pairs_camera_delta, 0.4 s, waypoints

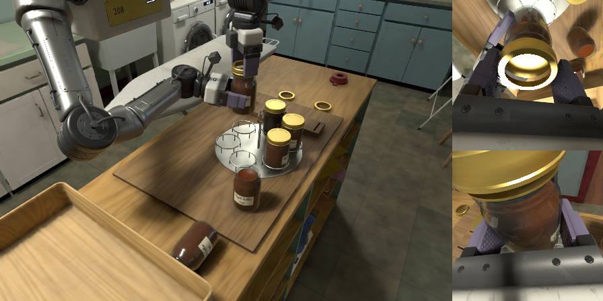R 49 -159 883, 98 22 -2, -15 62 -77, 71. L 49 -227 828, 0 78 62, 36 58 -73, 69. Base. Camera 658, 0 -78 -62

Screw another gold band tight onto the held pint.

R: position x=+1 y=-1 z=-1 rotation rx=+0.0 ry=+0.1 rz=-0.1 grip=-13 | L: position x=+1 y=+13 z=+10 grip=-13
